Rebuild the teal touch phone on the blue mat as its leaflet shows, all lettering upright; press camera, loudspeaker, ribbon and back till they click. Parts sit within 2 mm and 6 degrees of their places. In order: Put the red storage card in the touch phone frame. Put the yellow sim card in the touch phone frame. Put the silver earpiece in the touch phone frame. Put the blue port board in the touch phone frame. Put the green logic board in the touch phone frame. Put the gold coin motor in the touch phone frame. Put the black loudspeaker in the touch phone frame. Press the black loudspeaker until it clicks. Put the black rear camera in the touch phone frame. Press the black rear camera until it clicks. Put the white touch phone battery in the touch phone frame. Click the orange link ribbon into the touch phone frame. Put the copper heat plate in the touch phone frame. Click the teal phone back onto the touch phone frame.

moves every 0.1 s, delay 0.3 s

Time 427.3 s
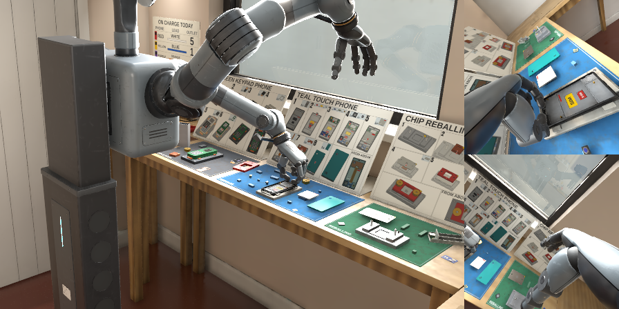C518 R579557600500600500575500567096t517487622i529606623m506607625r482607621e501527519 L555662665500600500422500563003t517468608i525442610m506456572r487459563e458579701

L501491506m500500502
L501494504
L501496503
hold
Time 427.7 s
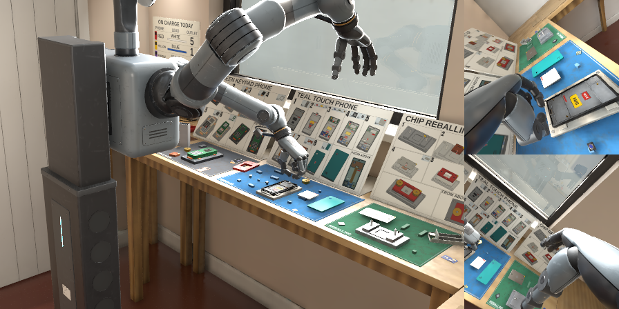C518 R579557600500600500575500567096t517487622i529606623m506607625r482607621e501527519 L556657667500600500422500563002t517467608i525441609m506456573r487459565e457577702

hold
hold
L498505495t500503500i500497500
L497510491
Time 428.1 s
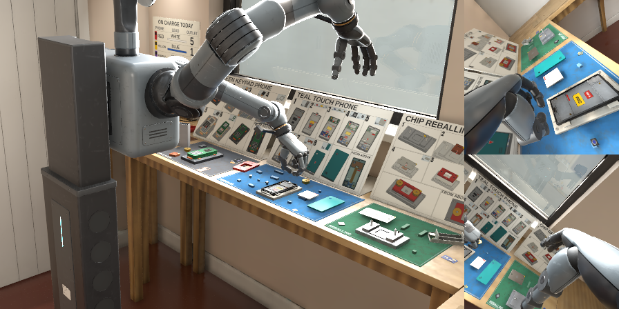C518 R579557600500600500575500567096t517487622i529606623m506607625r482607621e501527519 L556656668500600500422500563001t517466608i525441609m506457575r487459566e457577702

L497512492t500502500i500498500
L498510495499499500500
hold
L500502500500500500500
L500500500
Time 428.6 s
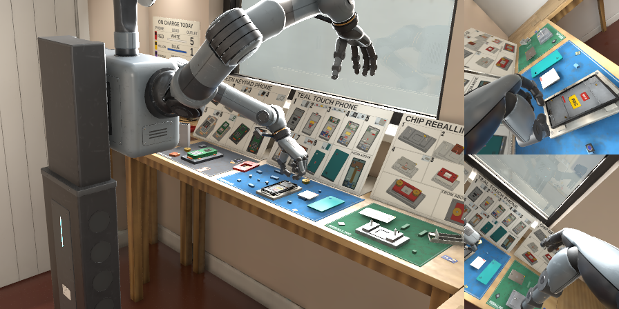C518 R579557600500600500575500567096t517487622i529606623m506607625r482607621e501527519 L555659665500600500422500563005t517469608i525438609m506457575r487459566e458578702

hold
hold
L500502501
L500503500
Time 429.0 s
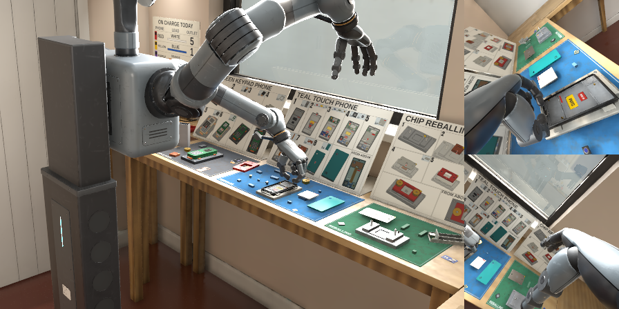C518 R579557600500600500575500567096t517487622i529606623m506607625r482607621e501527519 L555660665499600500422500562005t517469608i525438609m506457575r487459566e458579701

L499503500
L499503500
hold
L500501500
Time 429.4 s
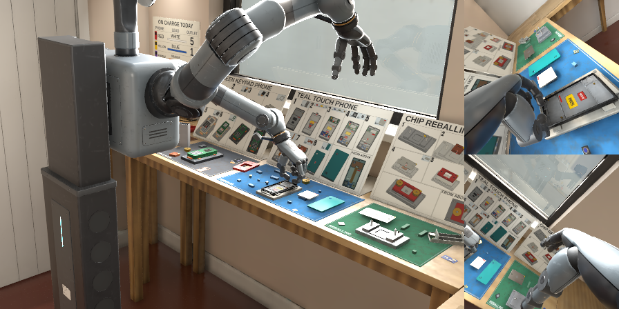C518 R579557600500600500575500567096t517487622i529606623m506607625r482607621e501527519 L555661665499600500422500562005t517469608i525438609m506457575r487459566e458579701

hold
hold
Lt500496500i500503500
Lt500498499i500501499
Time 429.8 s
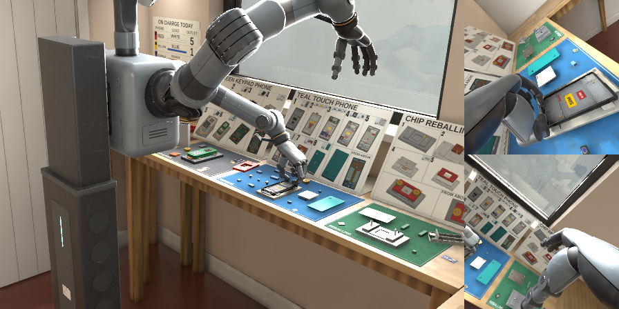C518 R579557600500600500575500567096t517487622i529606623m506607625r482607621e501527519 L555662665500600500422500562005t517469608i525439609m506457575r487459566e458580701

Li500501499m500500499r500500499
Lt500499500m500500498r500500498
Li500501500
L500500500t500497501i500504501m500500501r500501501
Lt500501500i500501500m500500501
Lt500500499i500501500r500500501
Lt500499500m500500499r500499499
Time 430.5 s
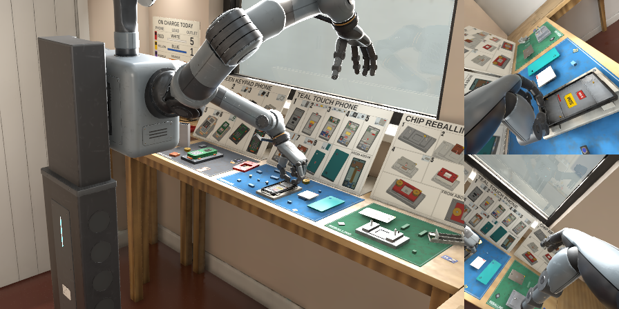C518 R579557600500600500575500567096t517487622i529606623m506607625r482607621e501527519 L555662665499600500422500562001t517466607i525440608m506456573r487459565e458580701

hold
L499499500t500500501
L498499499t500502500i500498500m500500501r500500501
L498500499t500503500i500497500m500500502r500501502
L498500499
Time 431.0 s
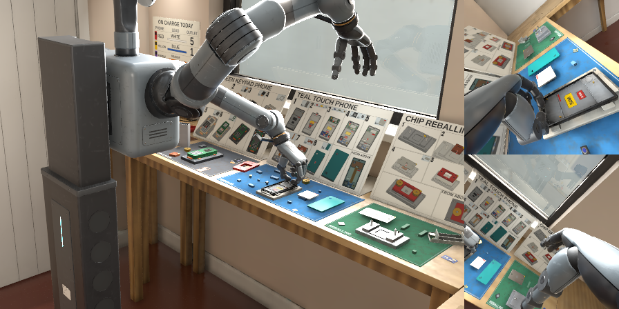C518 R579557600500600500575500567096t517487622i529606623m506607625r482607621e501527519 L555662665499600500422500562000t517464607i525442609m506456573r487459565e458580701

hold
L499501500t500501500
L500501499
L501500498
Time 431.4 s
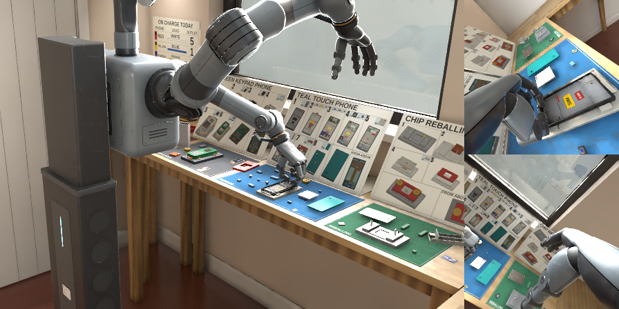C518 R579557600500600500575500567096t517487622i529606623m506607625r482607621e501527519 L554662664499600500422500562002t517467608i525440609m506457575r487460567e457580701

hold
L501500499
L501500499
L501500499
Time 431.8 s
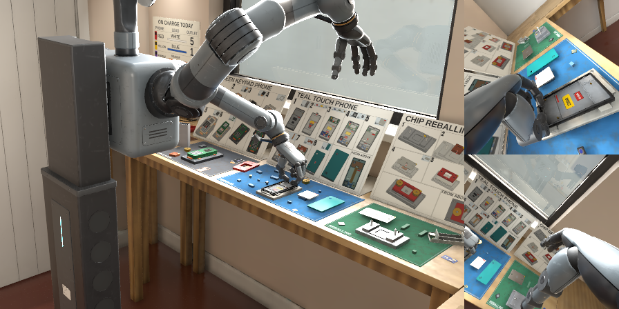C518 R579557600500600500575500567096t517487622i529606623m506607625r482607621e501527519 L554662664499600500422500562003t517468607i525439609m506457575r487460567e457580701

hold
hold
L500498500
L500497500
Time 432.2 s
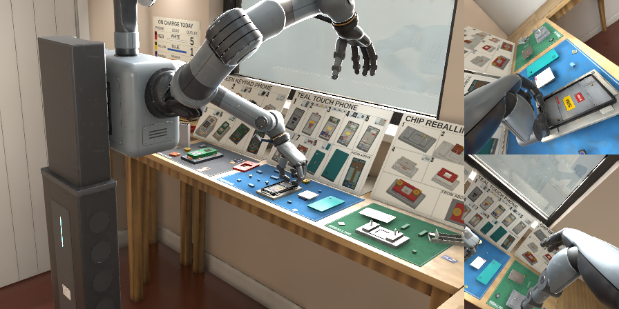C518 R579557600500600500575500567096t517487622i529606623m506607625r482607621e501527519 L555662663499600500422500562003t517468607i525439609m506457575r487460567e458580701

L500496500
L500495501
L500492503
L500490504
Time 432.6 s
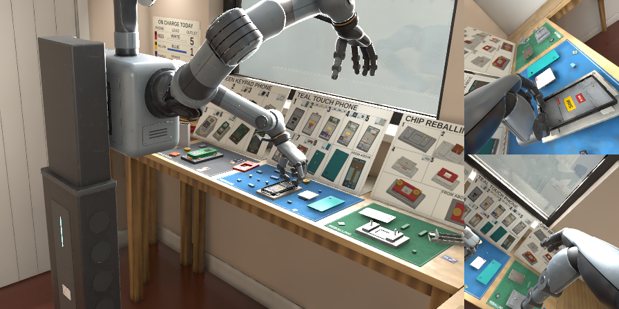C518 R579557600500600500575500567096t517487622i529606623m506607625r482607621e501527519 L555661663499600500422500562003t517468607i525439609m506457575r487460567e458580701

L501490505
L501491506
L501493505
L501495504
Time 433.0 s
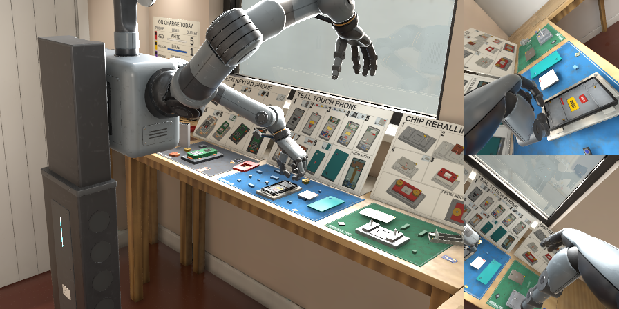C518 R579557600500600500575500567096t517487622i529606623m506607625r482607621e501527519 L555658665500600500422500562003t517468607i525439609m506457575r487460567e457578702

hold
hold
hold
L500491500
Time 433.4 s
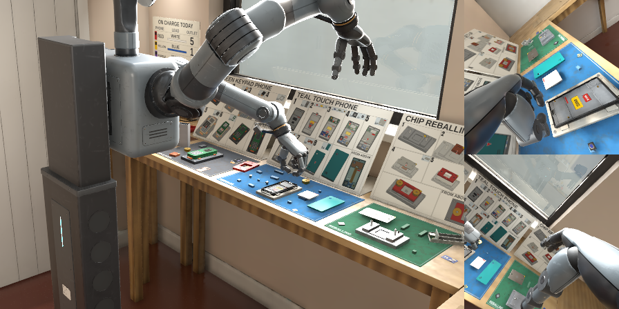C518 R579557600500600500575500567096t517487622i529606623m506607625r482607621e501527519 L555655667500600500422500562003t517468607i525439609m506457575r487460567e457577703

L499481500
L499470500e498480506
L499465499
L500470500
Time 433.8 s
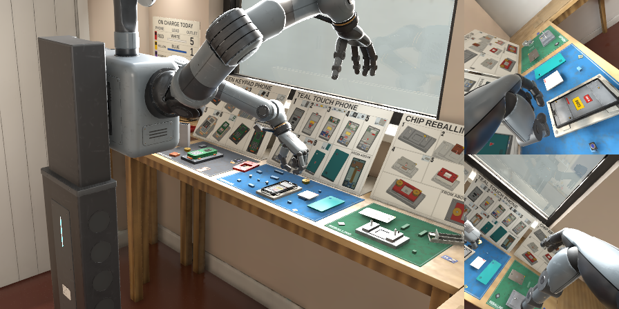C518 R580557600500600500575500567096t517487622i529606623m506607625r482607621e501527519 L555653667500600500422500562003t517468607i525439609m506457575r487460567e457576703

L500481500500500500500
L500491500
L500497500
hold
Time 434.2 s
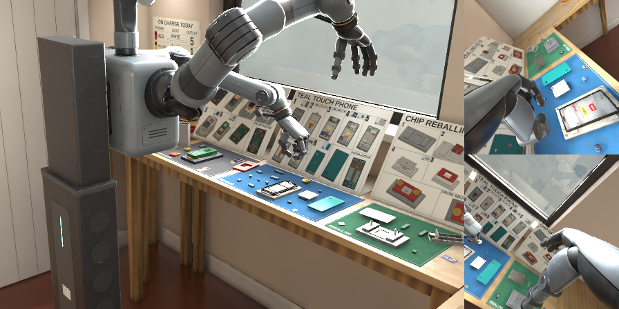C518 R579557600500600500575500567096t517487622i529606623m506607625r482607621e500527519 L555640667500600500422500562003t517468607i525439609m506457575r487460567e455569706

hold
hold
B500500496
B500500489
B500500480
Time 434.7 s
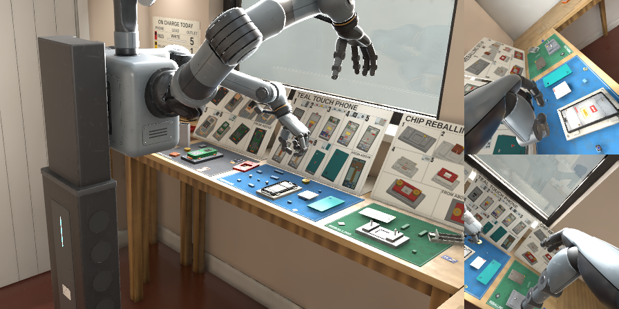C518 R579557600500600500575500567096t517487622i529606623m506607625r482607621e500527519 L555638667500600500422500562003t517468607i525439609m506457575r487460567e455567706

R500500498 L500500499 B500500471
B500500463
L500500498 B500500457
B500500451
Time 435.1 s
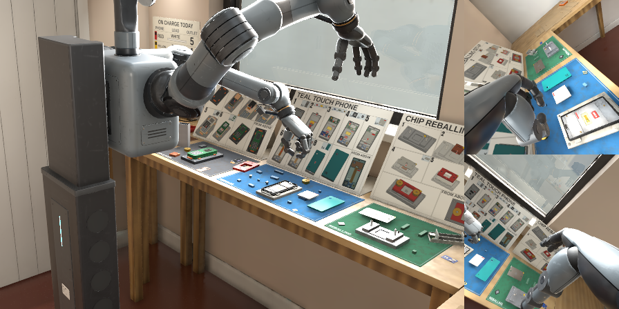C518 R579557594500600500577500564096t517487622i529606623m506607625r482607621e498527517 L558639662500600500424500565003t517468607i525439609m506457575r487460567e458568705

B500500445
R499500499 B500500438
L500499499 B500500433
B500500428
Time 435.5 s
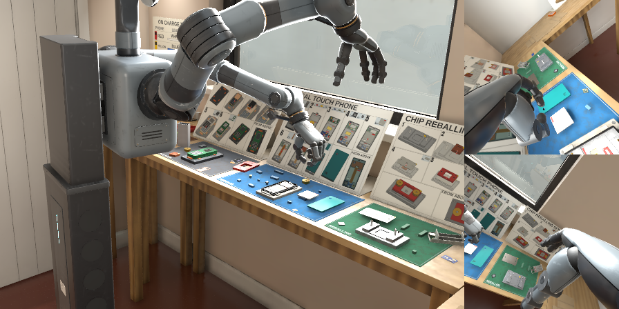C518 R577557572500600500585500553096t517487622i529606623m506607625r482607621e487527508 L565639642500600500434500575003t517468607i525439609m506457575r487460567e471568700

B500500424
B500500421
R499499500 L500500500 B500500418
B500500417
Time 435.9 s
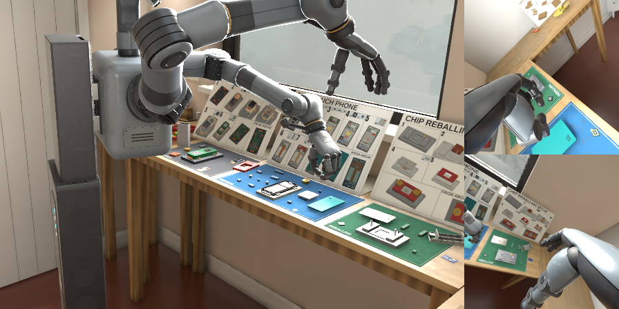C518 R568558541500600500594500534096t517487622i529606623m506607625r482607621e467527497 L570639612500600500450500587003t517468607i525439609m506457575r487460567e489568688

B500500415
B500500415
B500500416
B500500418
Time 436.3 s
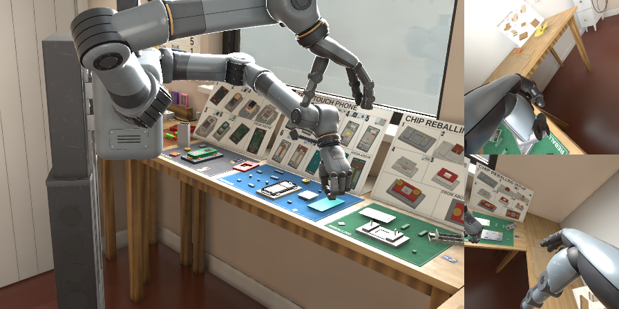C518 R549557507500600500599500510096t517487622i529606623m506607625r482607621e441527490 L569639576500600500473500596003t517468607i525439609m506457575r487460567e508568669

B500500420
B500500422
B500500426
B500500431
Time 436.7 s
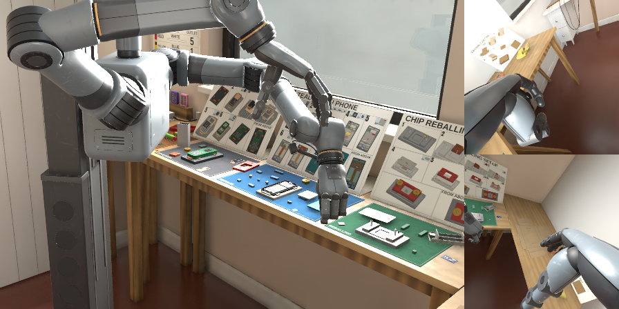C518 R522557479500600500599500485096t517487622i529606623m506607625r482607621e413527488 L558639540500600500498500600003t517468607i525439609m506457575r487460567e523568645

B500500437
B500500442
R501499501 B500500448
B500500455
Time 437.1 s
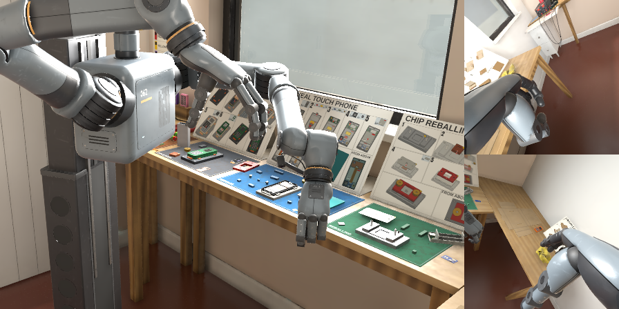C518 R493557460500600500593500464096t517487622i529606623m506607625r482607621e388527493 L542639512500600500519500598003t517468607i525439609m506457575r487460567e530568622

R501500500 L501500501 B500500463
B500500470
R501500501 B500500478
B500500485
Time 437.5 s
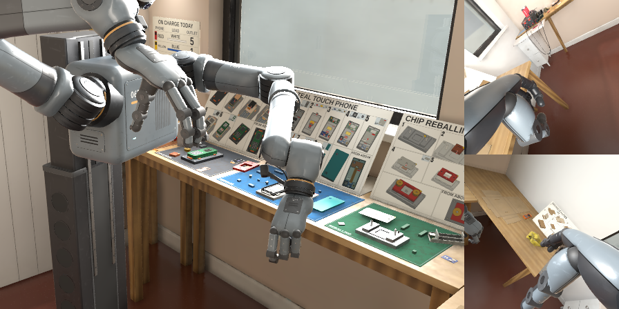C518 R471557451500600500587500451096t517487622i529606623m506607625r482607621e372527500 L527639495500600500534500594003t517468607i525439609m506457575r487460567e532568604

R502500501 L501500502
B507500499
B521500501
B536500500
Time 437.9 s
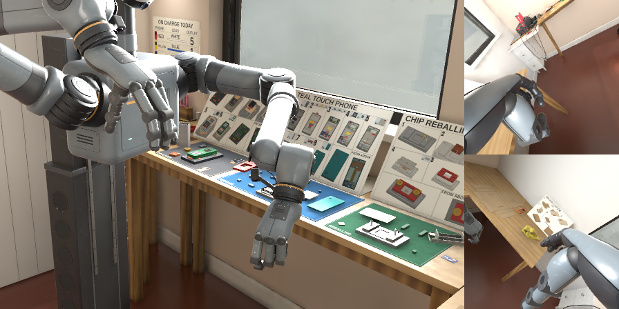C518 R462557448500600500584500445096t517487622i529606623m506607625r482607621e365527503 L521639489500600500539500592003t517468607i525439609m506457575r487460567e532568596

R506503496 B547500500
B552500500
B549500500
B540500500
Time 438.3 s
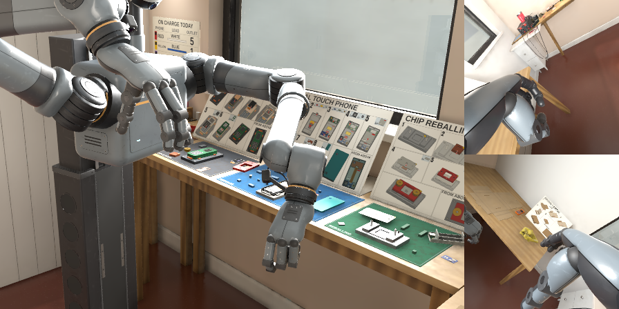C518 R471557443500600500584499445096t517487622i529606623m506607625r482607621e371527499 L529638484500600500539500592003t517468607i525439609m506457575r487460567e539568592

B526500500
hold
hold
hold
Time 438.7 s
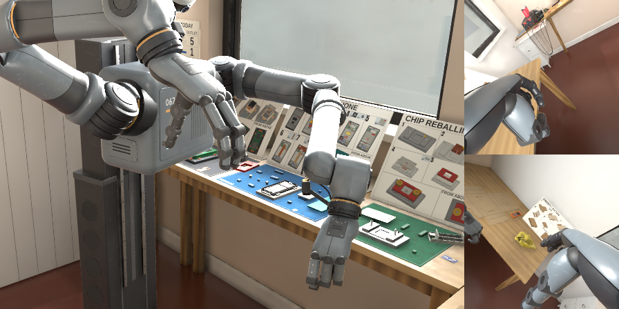C518 R489558431499600500584501446096t517487622i529606623m506607625r482607621e389527488 L547639472499600500539500592003t517468607i525439609m506457575r487460567e557568581

hold
hold
L512502504500497500500t500501500i500499500
L523502512500493500500t500507500i501493500
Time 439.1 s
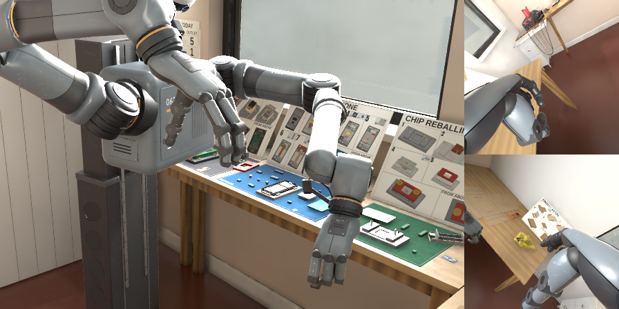C518 R488557432500600500584500445096t517487622i529606623m506607625r482607621e391527486 L546638473500600500540500592003t517468607i525439609m506457575r487460567e559568579

L537500522500489500500t500512501i501488500
L548499528500486500500t500513501i501487500e515492529
L554499531500484500500t500509501e514491531
L554500532500484500500t500504499e512493532
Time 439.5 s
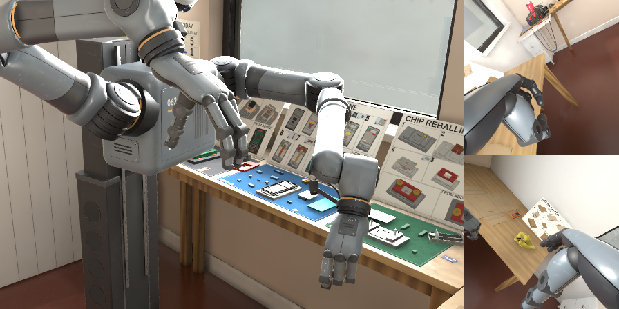C518 R489557431500600500584500445096t517487622i529606623m506607625r482607621e391527486 L554639476500600500533500594009t517472607i526435609m506457575r487460567e560567582

L553501534500484500500e510493531
L551500535500484500500e508494530
L550498535500484500500e506494528
L550500537500483500500e505495526
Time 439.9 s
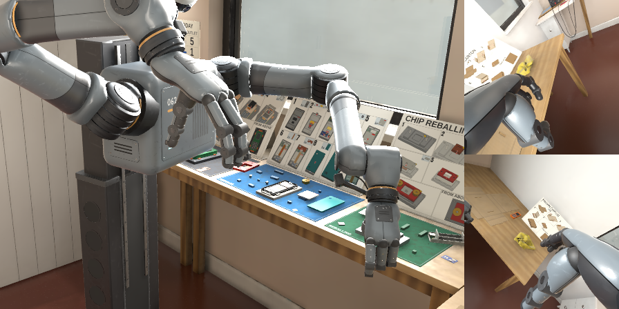C518 R489557431500600500584500446096t517487622i529606623m506607625r482607621e391527486 L576639490500600500510500600025t517482608i527424609m506457575r487460567e566564596

L551500537500483500500e503496526
L550501538500483500500e502498525
L549500539500483500500e501496522
L548499539500483500500
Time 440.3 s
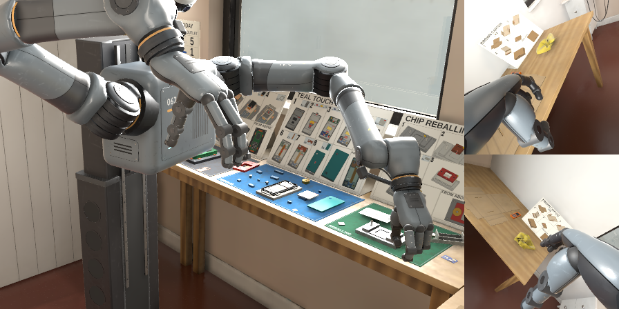C518 R489557431500600500584500446096t517487622i529606623m506607625r482607621e391527486 L598639506500600500485500599025t517482607i527424609m506457575r487460567e569561609

L547499539500483500500
L547501540500483500500
L546507540500483499500
L544515538500484499500e500505505
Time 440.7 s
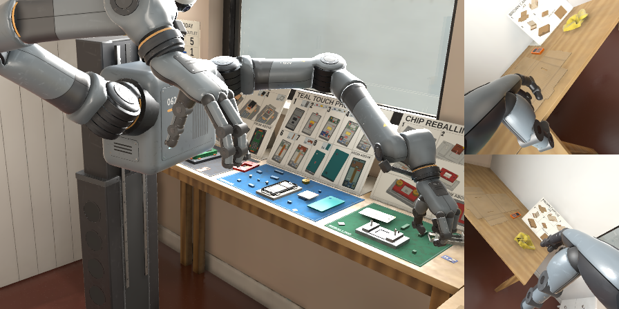C518 R489557431500600500584500446096t517487622i529606623m506607625r482607621e391527486 L619639524499600500460500592025t517482607i527424609m506457575r487460567e569560619

L536528532501486500500
L529534524500489500500
L519532516500493500500
L511522510500496499500
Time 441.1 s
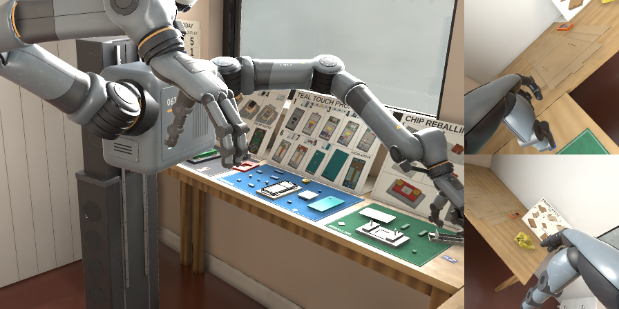C518 R489557432500600500584500445096t517487622i529606623m506607625r482607621e391527486 L638644541500600500439500579025t517482607i527424609m506457575r487460567e569562624

L504510504500498499500
L501503501
hold
hold
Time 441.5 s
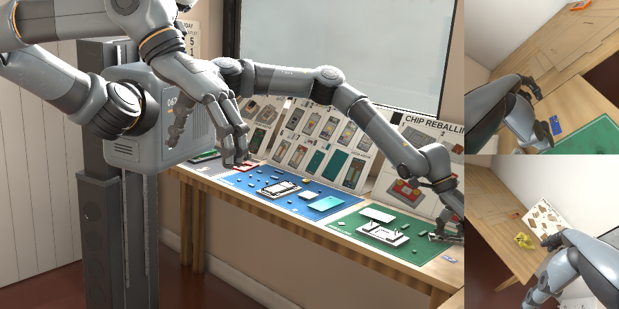C518 R489557431500600500584500445096t517487622i529606623m506607625r482607621e391527486 L645656548499600500431500573025t517482607i527424609m506457575r487460567e569570621

hold
hold
L499504502500499500500
L498510505
L498518507501499500500
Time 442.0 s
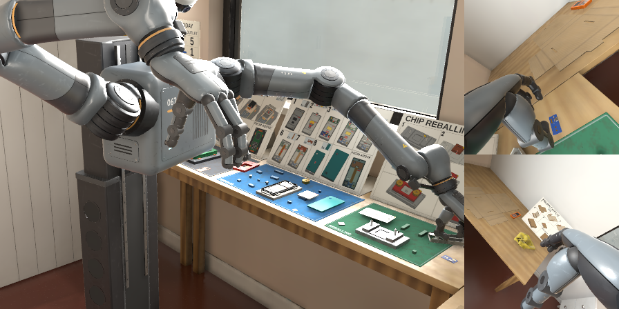C518 R489557431500600500584500445096t517487622i529606623m506607625r482607621e391527486 L645656548500600500431500573025t517482607i527424609m506457575r487460567e569570621

L499521507500498500500
L499518504
L500511502
L500505501
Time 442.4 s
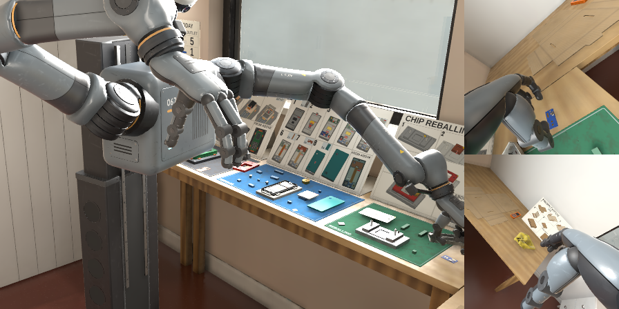C518 R489557431500600500584500446096t517487622i529606623m506607625r482607621e391527486 L644661550500600500430499571025t517482607i527424609m506457575r487460567e569572621

hold
hold
L500500500
L500502500
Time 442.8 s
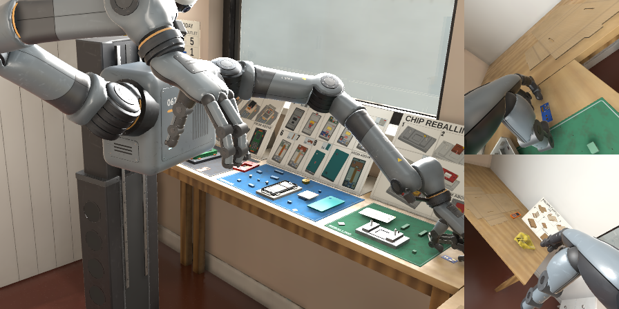C518 R489557431500600500584500446096t517487622i529606623m506607625r482607621e391527486 L644665551500600500429500571025t517482607i527424609m506457575r487460567e569575621

L500504500
L500503500
L500502500
hold
L500501500
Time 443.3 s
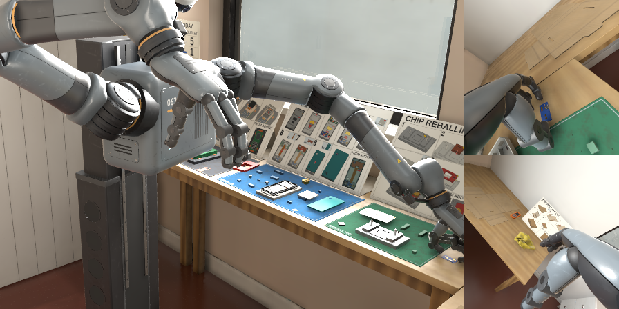C518 R489557431500600500584500446096t517487622i529606623m506607625r482607621e391527486 L644666551500600500429500571025t517482607i527424609m506457575r487460567e569576621

L500502501
hold
L500502500
hold
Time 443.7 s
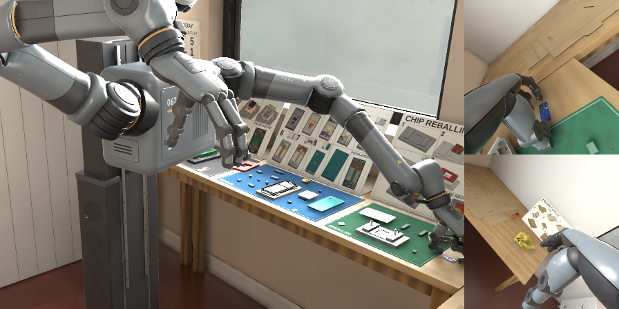C518 R489557431500600500584500446096t517487622i529606623m506607625r482607621e391527486 L644667551500600500429500571025t517482607i527424609m506457575r487460567e568576620

L500500500
Lt500501501
hold
hold
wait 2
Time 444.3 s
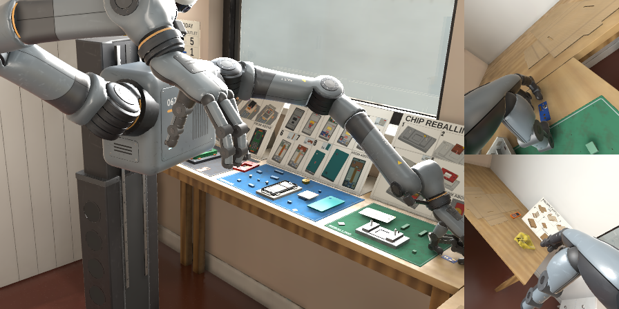C518 R489557431500600500584500446096t517487622i529606623m506607625r482607621e391527486 L644667551500600500429500571026t517483607i527424609m506457575r487460567e568577620

L500501499
L501501498
L501501498
L502502498t501500500
L501502498
L501503498
L501503497
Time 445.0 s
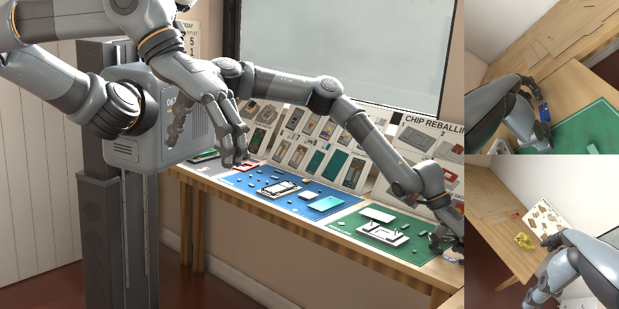C518 R489557431500600500584500446096t517487622i529606623m506607625r482607621e391527486 L644667550500600500429500571026t517483608i527424609m506457575r487460567e568577620

L502502497
L502502497
L502501498
L501501499
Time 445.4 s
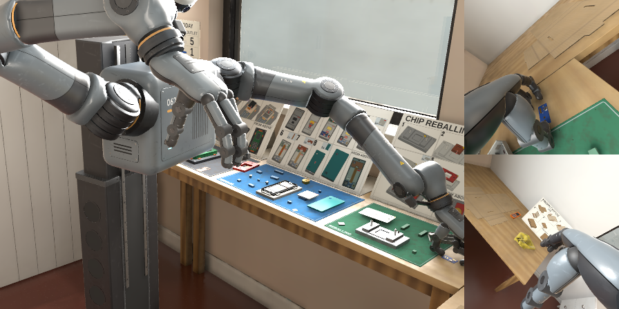C518 R489557431500600500584500446096t517487622i529606623m506607625r482607621e391527486 L645668549500600500429500571026t517483607i527424609m506457575r487460567e568578618

Lt500500501i500500501
hold
hold
Lt500497500i500503500
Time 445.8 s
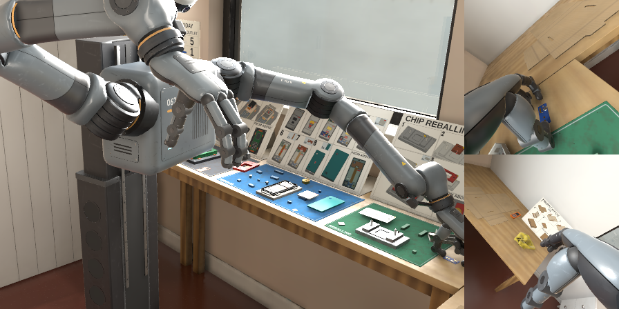C518 R489557431500600500584500446096t517487622i529606623m506607625r482607621e391527486 L645668549500600500429500571026t518483607i527425608m506457575r487460567e568578617

Lt500495500i500505500
hold
Lt500496500i500505500
Li500505500
Li500505500
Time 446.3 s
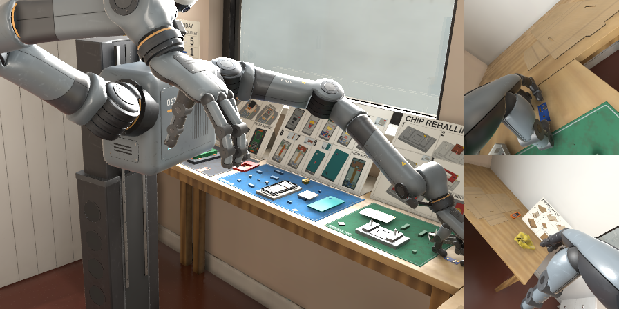C518 R489557431500600500584500445096t517487622i529606623m506607625r482607621e391527486 L646668549500600500429500571021t518480608i526428609m506457575r487460567e568578617

Lt500501499i500501499r500500499
Lt500498499i500503498m500500497r500500498
Lr500500497
L500501500t500497500i500504499m500500497r500500497
Lm500500497r500500497
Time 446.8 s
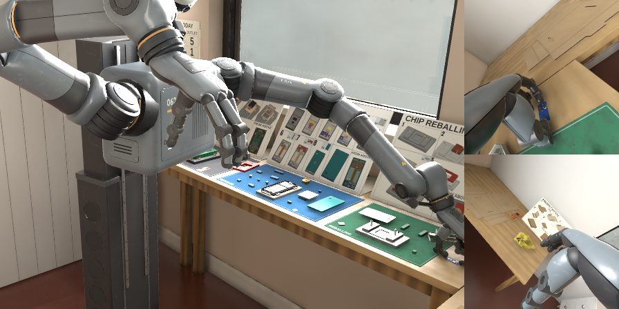C518 R489557431500600500584500445096t517487622i529606623m506607625r482607621e391527486 L646668548500600500429500571018t518479608i526432609m506457575r487460567e568578617

hold
Lm500500497r500500497
hold
Lm500500497r500499497
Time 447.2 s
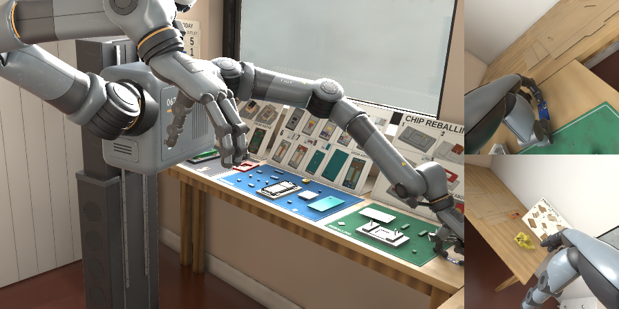C518 R489557431500600500584500446096t517487622i529606623m506607625r482607621e391527486 L645668549500600500429500571018t518478608i526431609m506456571r487460563e568578617

hold
hold
L500500500m500499498r500499499
L499497499
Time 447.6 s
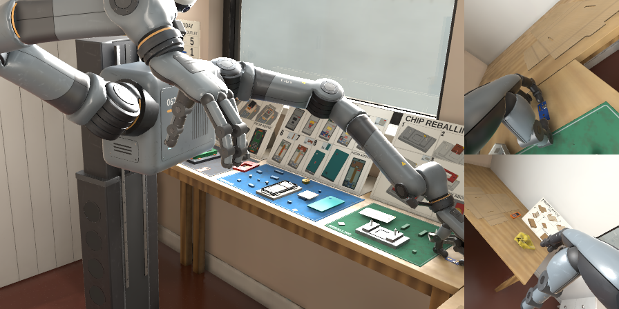C518 R489557431500600500584500446096t517487622i529606623m506607625r482607621e391527486 L645668549500600500429500571018t518478608i526431609m506456567r487459559e568578617

L500494499
L500491500
L500488500
L500486500
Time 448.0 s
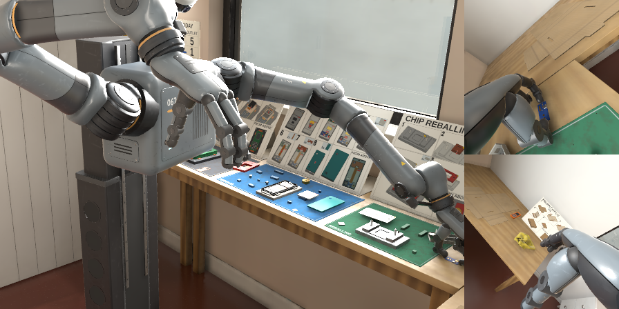C518 R489557431500600500584500446096t517487622i529606623m506607625r482607621e391527486 L645667548500600500429500571018t517478608i526431609m506455565r487458558e568578617

L500486500
L500489500
L500493501
hold
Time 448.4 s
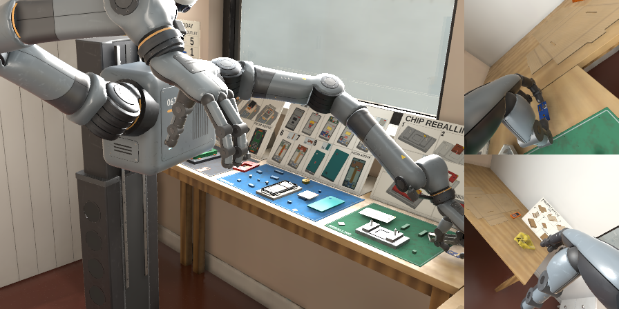C518 R489557431500600500584500445096t517487622i529606623m506607625r482607621e391527486 L645662548500600500429500571019t517478608i526431609m506455565r487458558e569575619

hold
hold
L494491501
L486481503
L473472506
